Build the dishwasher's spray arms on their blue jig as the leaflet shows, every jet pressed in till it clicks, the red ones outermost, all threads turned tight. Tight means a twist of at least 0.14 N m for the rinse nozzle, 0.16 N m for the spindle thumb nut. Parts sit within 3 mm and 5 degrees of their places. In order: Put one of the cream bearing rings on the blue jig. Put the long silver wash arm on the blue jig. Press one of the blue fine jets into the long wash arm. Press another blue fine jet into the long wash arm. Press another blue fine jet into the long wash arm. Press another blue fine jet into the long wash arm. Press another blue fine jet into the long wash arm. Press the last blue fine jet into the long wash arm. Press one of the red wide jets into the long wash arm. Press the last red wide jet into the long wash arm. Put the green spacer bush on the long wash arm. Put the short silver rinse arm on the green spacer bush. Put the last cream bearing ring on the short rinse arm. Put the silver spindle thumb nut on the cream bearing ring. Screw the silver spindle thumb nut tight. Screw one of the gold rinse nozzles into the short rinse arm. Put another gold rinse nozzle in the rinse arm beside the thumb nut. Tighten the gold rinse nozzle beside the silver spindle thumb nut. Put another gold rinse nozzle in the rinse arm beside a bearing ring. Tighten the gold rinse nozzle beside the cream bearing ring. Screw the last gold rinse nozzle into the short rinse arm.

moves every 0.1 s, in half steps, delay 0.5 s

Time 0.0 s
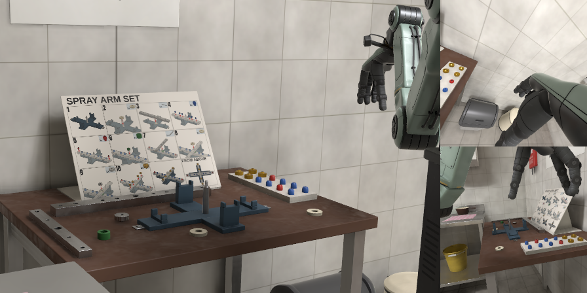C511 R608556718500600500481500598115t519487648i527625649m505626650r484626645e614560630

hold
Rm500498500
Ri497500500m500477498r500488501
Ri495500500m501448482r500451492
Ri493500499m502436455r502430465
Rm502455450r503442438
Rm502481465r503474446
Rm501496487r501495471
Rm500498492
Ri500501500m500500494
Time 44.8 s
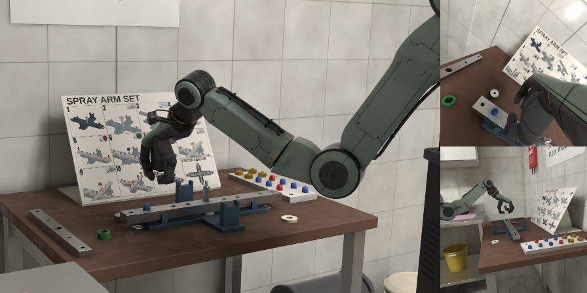C511 R468596627500600500446500584013t522534629i523579630m508552589r486548579e562574577

R585500564502516499500
R587500563502518499500
R585500564500518500500
R584500562499518498500
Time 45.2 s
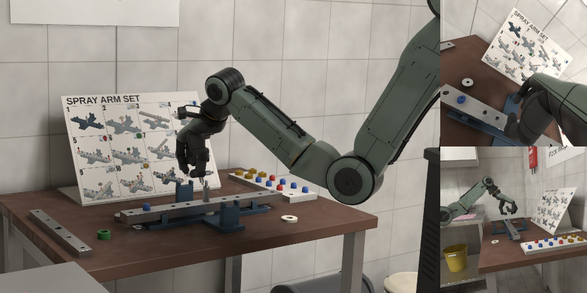C511 R487595641499600500457500590013t522534629i523579630m508552589r486548579e571578580

R585500564501518497500
R585500564502518499500
R587500563502516499500
R586500561501516497500
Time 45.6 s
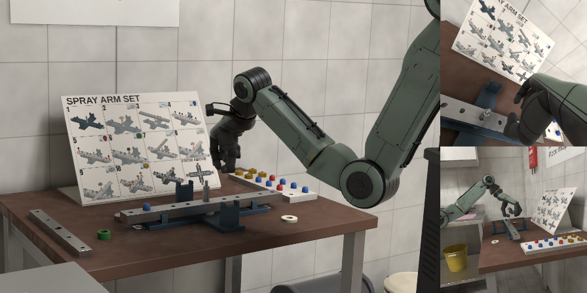C511 R506595655500600500469500595013t522534629i523579630m508552589r486548579e579581582

R584500562501518497500
R583500563502518499500
R585500564502518499500
R585498564502518499500
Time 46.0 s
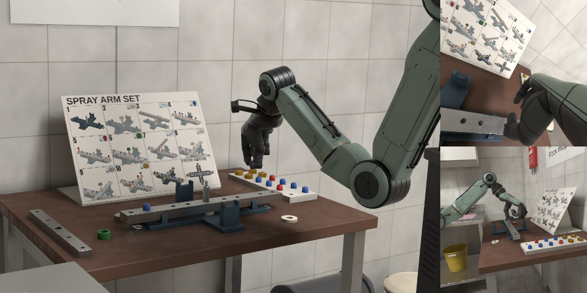C511 R525595669499600500482500598013t522534629i523579630m508552589r486548579e585581585

R577510557502514499500
R563530546500512500500
R540542529502508499500
R517544511502504499500
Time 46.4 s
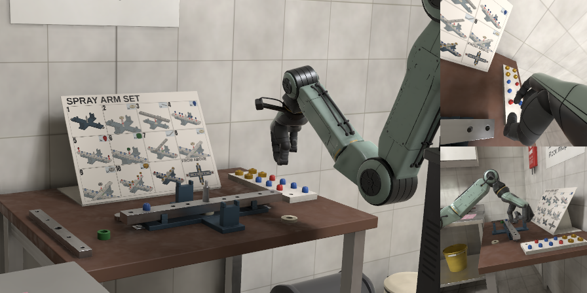C511 R544595682500600500494500600013t522534629i523579630m508552589r486548579e590581590

R503534501
R499516498
hold
hold
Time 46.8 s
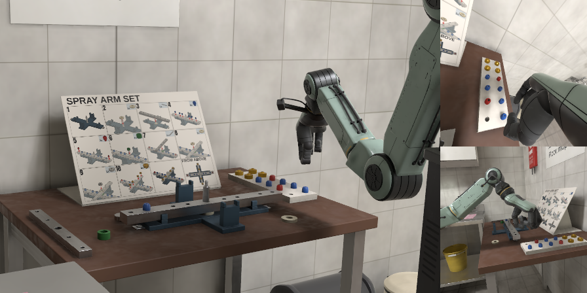C511 R561598695499600499506501600013t522534629i523579630m508552589r486548579e594580595

hold
hold
R498518501
R497536504
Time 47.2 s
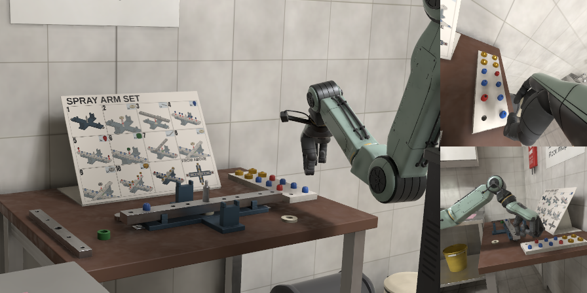C511 R563605696500600500507500600013t522534629i523579630m508552589r486548579e595581593

R499544503
R500544500
R500538500
R500528500
R500516500
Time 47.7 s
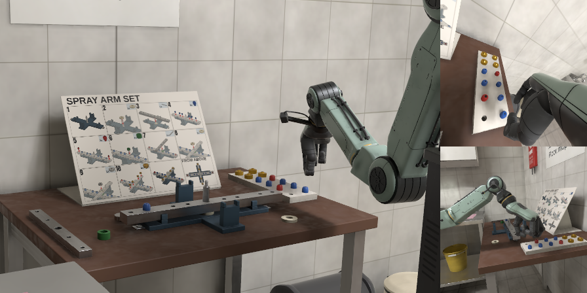C511 R563606696500600500507500600013t522534629i523579630m508552589r486548579e596581592

hold
hold
Rt500501500i500499500
Rt500504500i500495501
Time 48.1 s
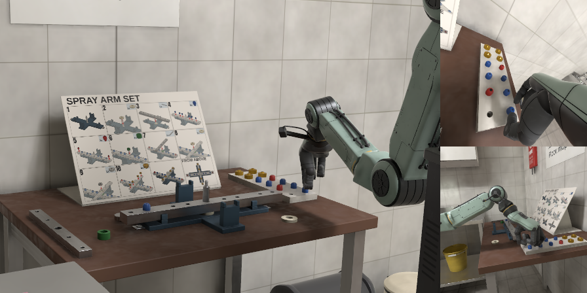C511 R563615697500600500507500600013t522534629i523579630m508552589r486548579e596582590

hold
Rt500504500i500495500
Ri501494500
Ri501494500
Rt500498499i500498499
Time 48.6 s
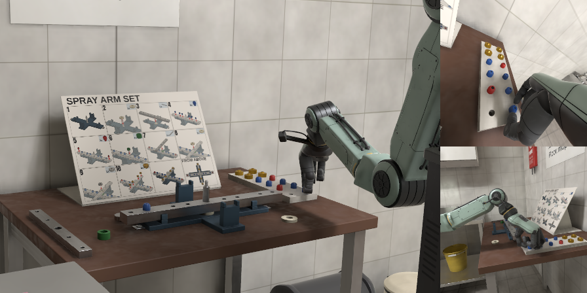C511 R563617697500600500507500600012t522535629i523579630m508552589r486548579e597582589

Rt501503497i501496496m500500498r500501498
Rt501508496i501493495m500500496r500500496
Rt501509496i501492496
Rt501510497i502491497m500500496r500500497
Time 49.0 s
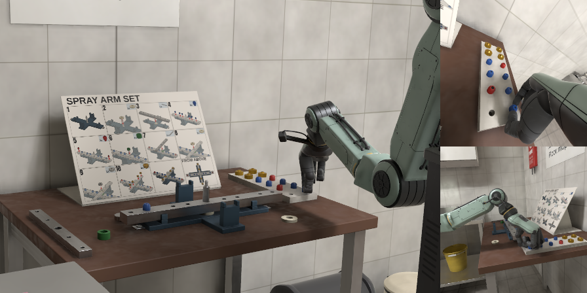C511 R563617697500600500507500600005t522538629i524572632m508552589r486548579e597582589

Rm500500496r500500497
Rt501510496m500500496r500500497
Ri501490495m500500496r500501497
Rm500500496r500501497
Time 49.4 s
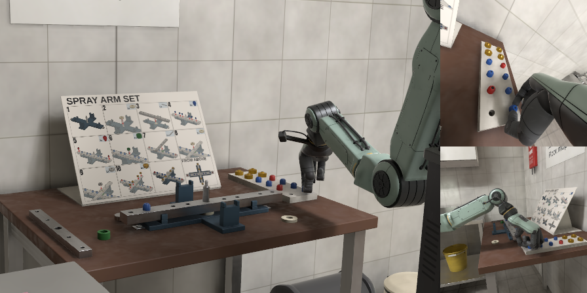C511 R563617697500600500507500600004t522538628i524571630m508552586r486548576e597582589

R500498500
R500488500m500501497r500501497
R500474500
R500458500
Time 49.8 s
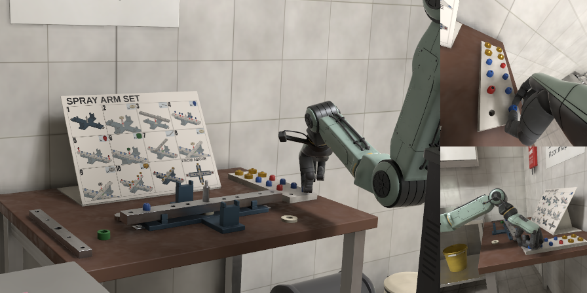C511 R563617697500600500507500600003t522539628i525570631m508552581r486548573e597582589

R495448498m500501499r500502499
R470446491499496498500
R443452478499490498500
R417466467499486498500
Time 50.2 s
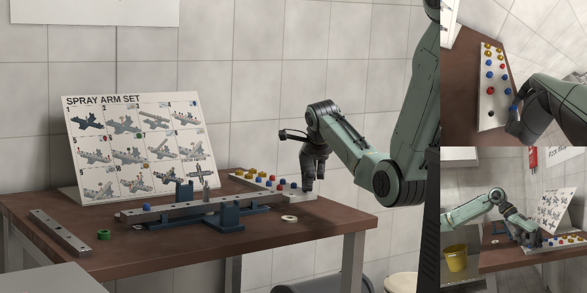C511 R563616697500600500507500600004t522539628i524570631m508553577r486550569e597582590

R403482463500484500500
R400492460498482501500
R399494458498482501500
R401490457500482500500
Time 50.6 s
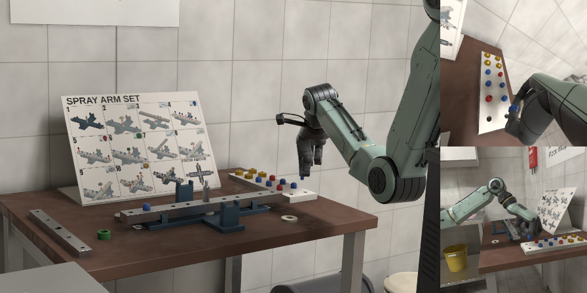C511 R558605695500600500505500600004t522539628i524570631m508554576r486552568e595581592

R402490452498482501500
R406492446498484501500
R410492441499484503500
R415490436499482503500
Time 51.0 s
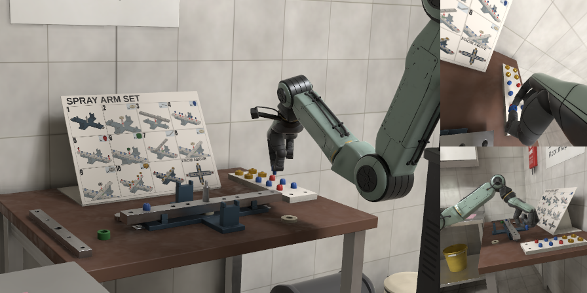C511 R537601687501600500493500600004t522539628i524570631m508554576r486552568e588580592

R419490432500482500500
R422490426500482500500
R424492420499482503500
R429492417498482501500
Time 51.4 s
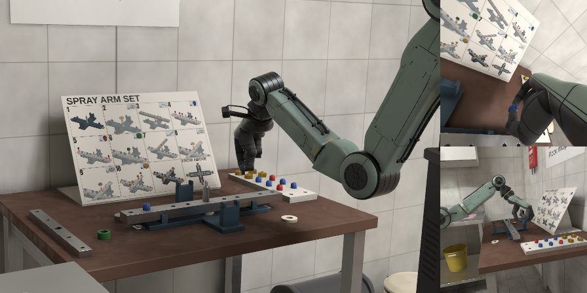C511 R516599676501600500480500598004t522539628i524570631m508554576r486552568e580578591

R433490416498482501500
R433490416498484501500
R437494418498484501500
R444512428498486501500
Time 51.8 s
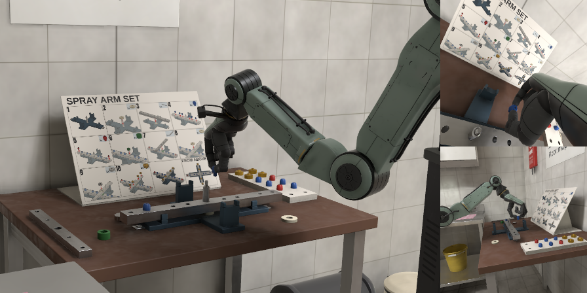C511 R498597660501600501467500594004t522539628i524570631m508554576r486552568e574578587

R457532444498488501500
R477542469
R495542491
R503526501
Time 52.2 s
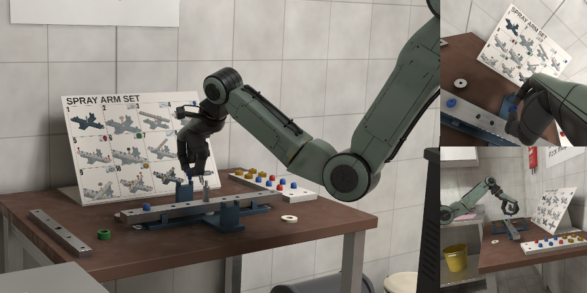C511 R483595641501600500455500589004t522539628i524570631m508554576r486552568e569577581

hold
R501500502
hold
hold
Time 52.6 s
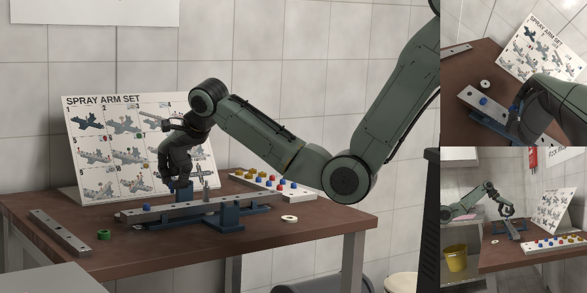C511 R475602631501600500449500586004t522539628i524570631m508554576r486552568e567577577

R503512501
R503524501
R502526499
R500524500501498502500
R500520500
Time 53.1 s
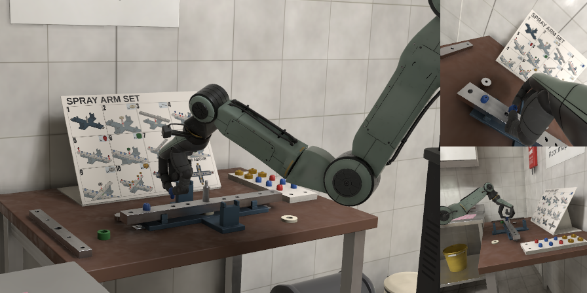C511 R475604631500600500449500586004t522539628i524570631m508554576r486552568e568578577

R501516502
R500510500
hold
Rt502509497
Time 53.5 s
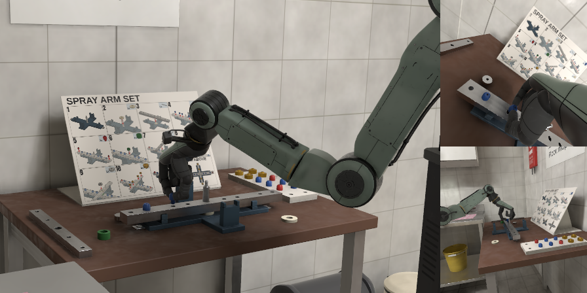C511 R476608631500600500449501586004t522539628i524570631m508554576r486552568e570578576

hold
Rt502511496i502488494
R500508500t503517492i504484490
R500514500t503518492i504483490
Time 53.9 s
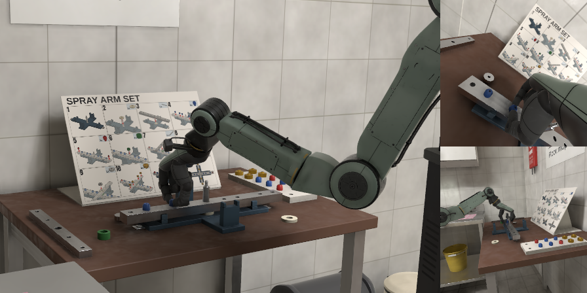C511 R476611631499600500448500586004t522539628i524570630m508554576r486552568e571579576

R502518499i504482490
R502522499
hold
R499518498
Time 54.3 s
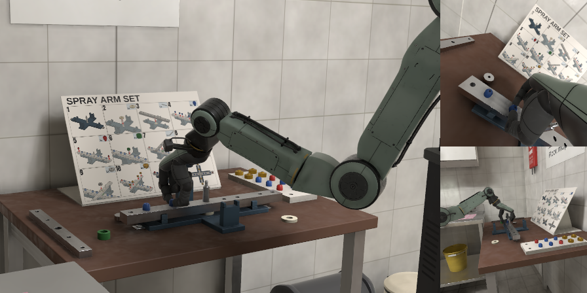C511 R476611631499600500448499586004t523539628i524570630m508554576r486552568e571579576

R499512498t502519492
R499504498
R500496500
R500490500
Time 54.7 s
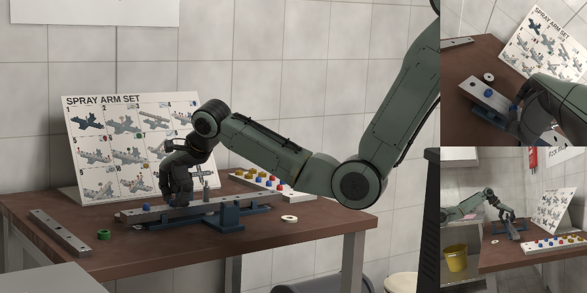C511 R476612632499600500448499586004t523539628i524570630m508554576r486552568e572579575

hold
hold
hold
R500496500
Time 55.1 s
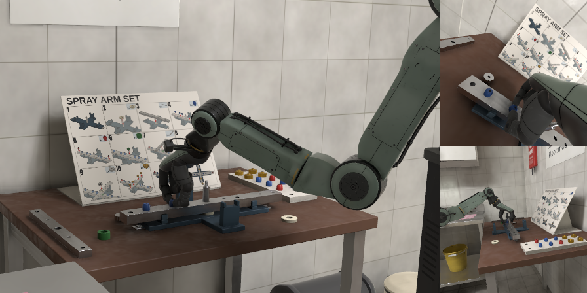C511 R476612631499600500448499586004t523539628i524570630m508554576r486552568e571579575

hold
hold
hold
R500502500
R500506500
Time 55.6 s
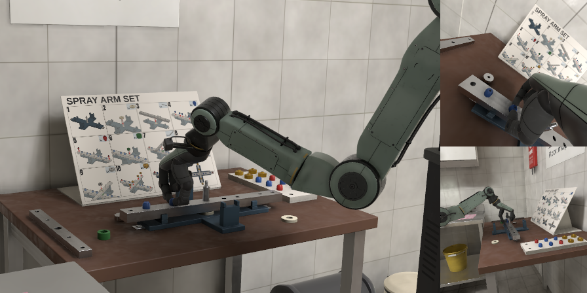C511 R476611631500600500448500586004t522540628i524570631m508554576r486552568e571579576

R502506499
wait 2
R500502500
Rt502514494i503485492
Rt501505498i501495498
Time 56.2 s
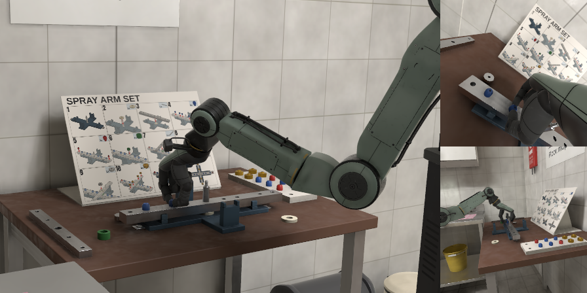C511 R476611631499600500448500586004t522540628i524570631m508554576r486552568e571579576

Rt500499500i500500501
Ri500501500
Rt500499500
Ri500501499
R500500500t500497500i499503500
Rt500494500i499508499m500499504r500498503
Rt500494500m500498508r500497507
Rt500498500i500504499m500498509r500497508
Rt500502500m500500507r500499507
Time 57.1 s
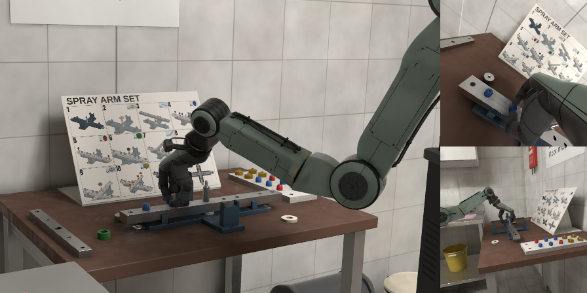C511 R476611631500600500448500586007t522538629i524572631m508554576r486552568e571579576

Ri500499500m500500505r500500505
R500496500m500500504r500500503
R500478500
R504456503
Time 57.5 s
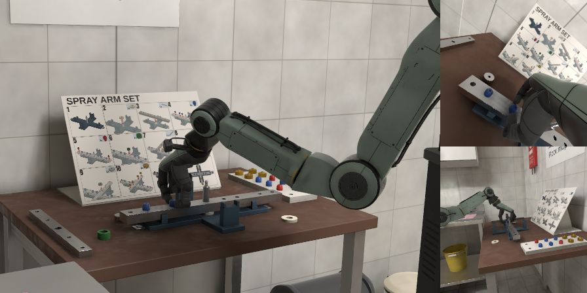C511 R476611631500600500448500586015t522532629i523579630m508552582r486549573e571579576

R517442511502498499500r500500501
R538442525500494500500
R563464542499488498500
R581488555499484498500
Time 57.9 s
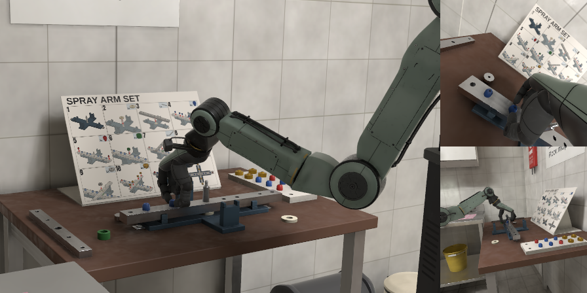C511 R476611631500600500448500586012t522534629i523579630m508552589r486549579e571579576

R591500561500484500500
R591500561500484500500
R589500562499484498500
R585502564499482498500
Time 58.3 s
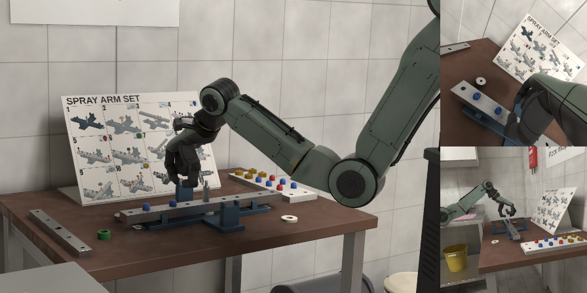C511 R481599635499600501445499584012t522534629i523579630m508552589r486549580e571579577

R585502566500482500500
R582500570500484500500
R579500573500484500500
R577500577500484500500
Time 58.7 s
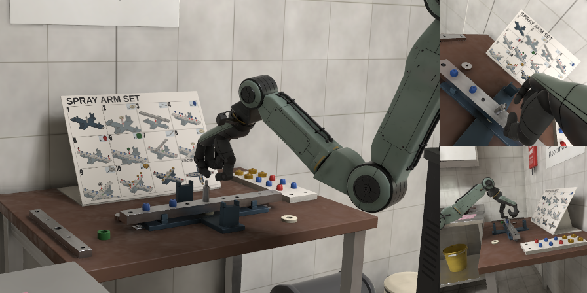C511 R501598648500600500435499576012t522534629i523579630m508552589r486549580e582582580

R573498579501484497500
R571500583501484497500
R567500584500484500500
R565498585500484500500
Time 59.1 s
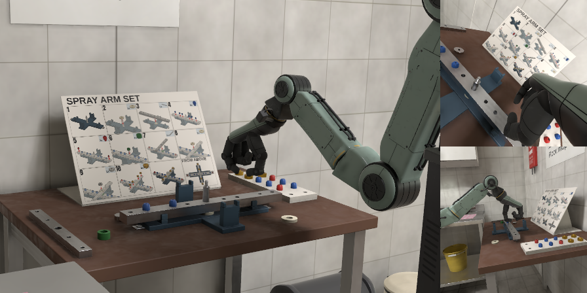C511 R519599663500600500425500567012t522534629i523579630m508552589r486549580e589583585

R564498586500484500500
R562500587502484499500
R559506582502484499500
R551512571500488500500
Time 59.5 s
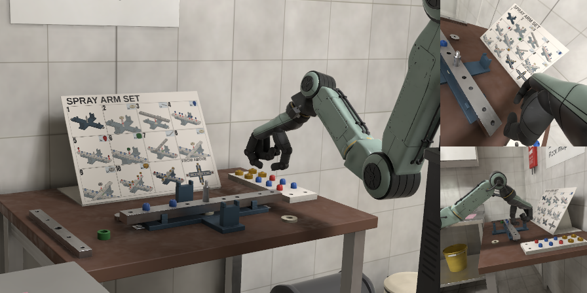C511 R536599681500600500417500556012t522534629i523579630m508552589r486549580e593580595

R531524542500494500500
R512532514502498499500
R500524500
R498508496
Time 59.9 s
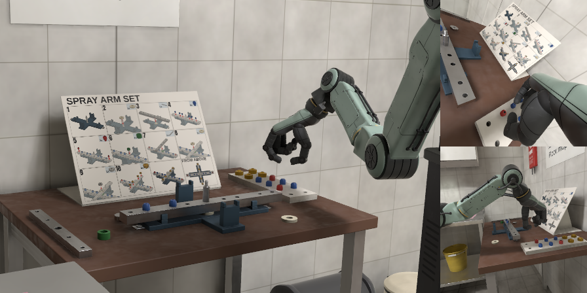C511 R549599700500600500411500545012t522534629i523579630m508552589r486549580e596573611

hold
hold
hold
R498518501
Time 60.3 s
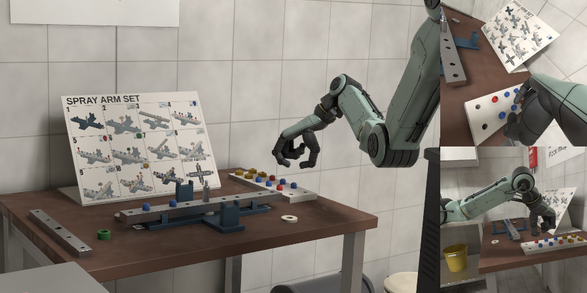C511 R555604708500600500409500541012t522534629i523579630m508552589r486549580e599568619

R498536501
R499544498
R500542500
R500538500
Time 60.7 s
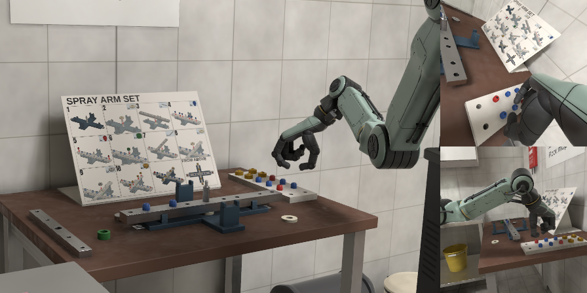C511 R555605708500600500409500541012t522534629i523579630m508552589r486549580e599569618

R502530499
R502516499
hold
hold
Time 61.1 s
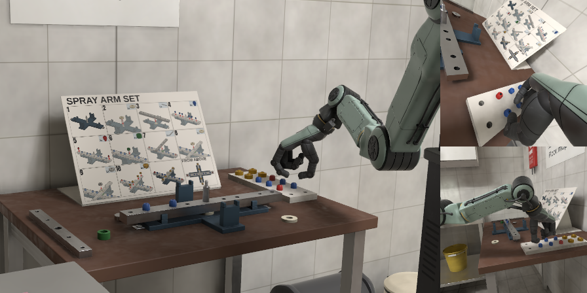C511 R555612708500600500409500541012t522534629i523579630m508552589r486549580e599569617

Rt500501500i500499500
Rt500504500i500495500
hold
Ri501495500
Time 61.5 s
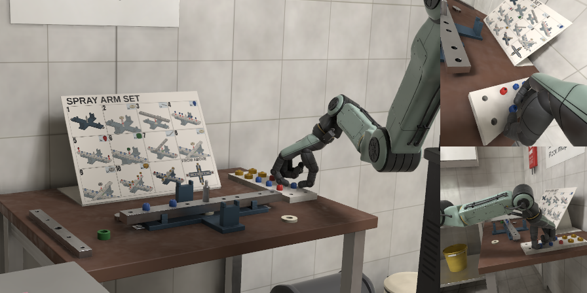C511 R555617708500600500409500541012t522534629i523579630m508552589r486549580e599570616

Rt500502500i501495500
Ri501495500
Rt500499499i500499499
Rt500503498i500497498m500500498r500500497
Rt501507496i501493496m500500496r500500496
Rt501509496i501492496
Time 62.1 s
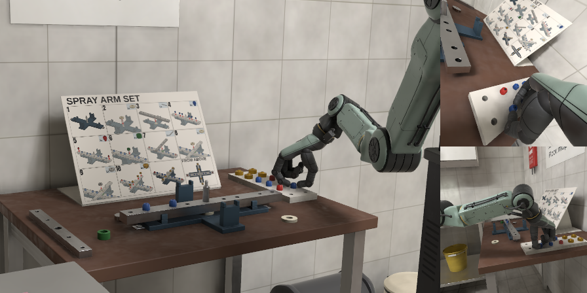C511 R555617708500600500409500541006t522538629i524574630m508552589r486549580e599570616

Rt501510496i501491496m500500496r500500497
Rm500500496r500500497
Rt501509497m500500496r500500497
Ri502491496m500500496r500501497
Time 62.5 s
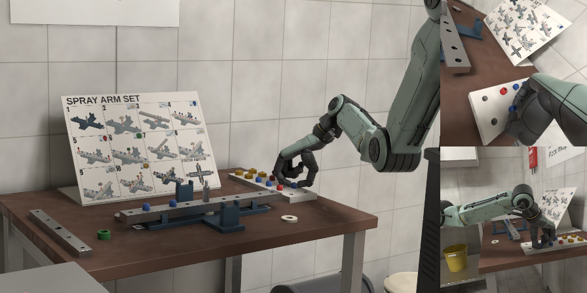C511 R555617708500600500409500541005t522538628i524572630m508552589r486549579e599570616

Rm500500496r500501497
R500498500
R500488500m500501497r500501497
R498476501
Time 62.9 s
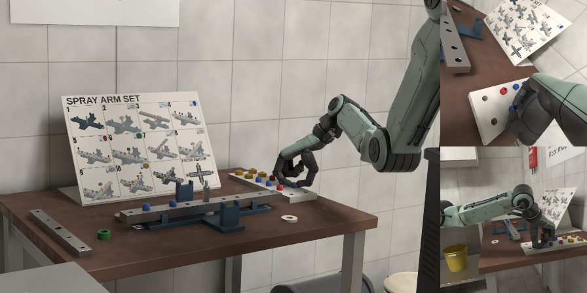C511 R555617708500600500409500541003t522539627i524571630m508552583r486549575e599570616

R500464500
R496454497m500501499r500501498
R480446488
R457446478
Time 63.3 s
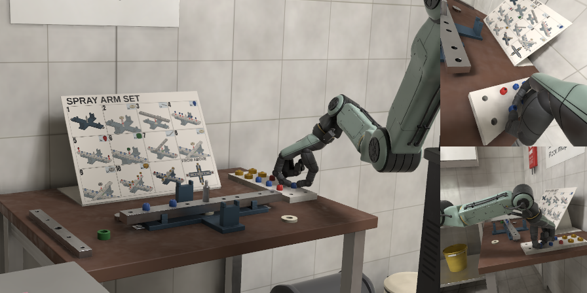C511 R555617708500600500409500541003t522539628i525571630m508552579r486550571e599570616

R432462466
R415482454
R409492451
R410492450
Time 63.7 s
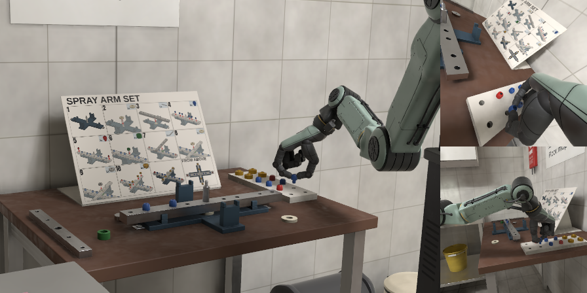C511 R555610708500600501409500541004t522539628i525571630m508553576r486551568e599570617

R412490449
R414490444
R418492439
R422492433
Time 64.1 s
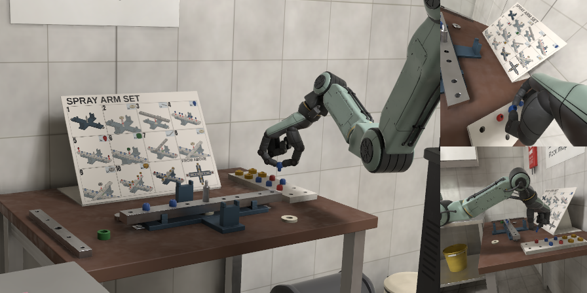C511 R541601700500600500409500541004t522539628i525571630m508554576r486551567e593571614

R426490428
R431490425
R437490420t502509497
R442490415
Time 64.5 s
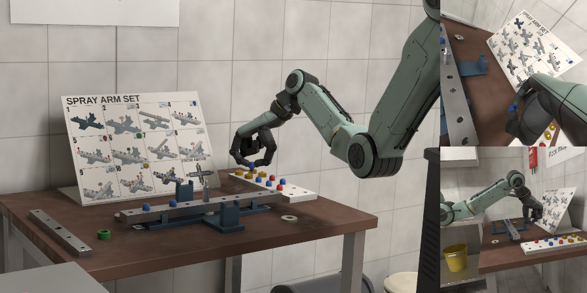C511 R521600689500600500409500541004t522539628i525571630m508554576r486551567e586572608

R447492413
R451492411
R451492411
R452496412
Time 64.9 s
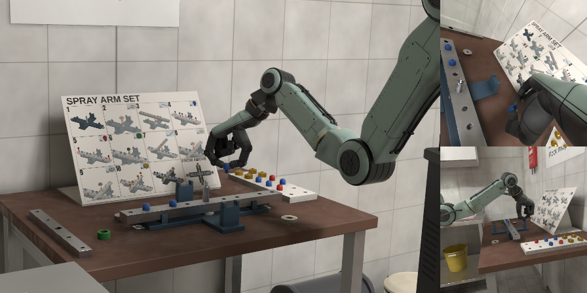C511 R505598673500600500409500541004t522539628i525571630m508554576r486551567e580574601

R459514427
R471534445
R485542472
R495538491
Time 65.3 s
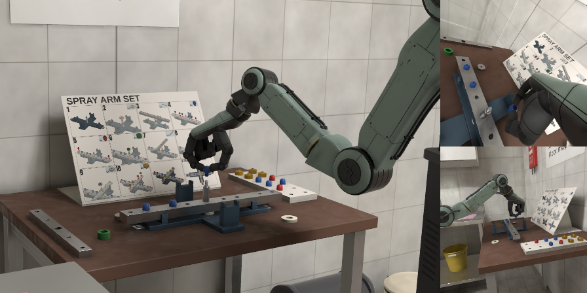C511 R493596654500600501409500541004t522540628i525571630m508554576r486551567e577577592

R500524500
hold
hold
hold
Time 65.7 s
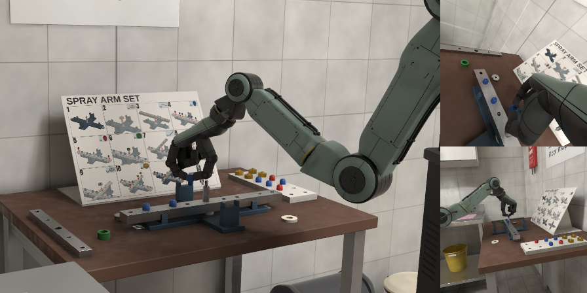C511 R484599638501600501409500541004t522540628i525571630m508554576r486551567e576579584

hold
R501512502
R501526502
R500528500
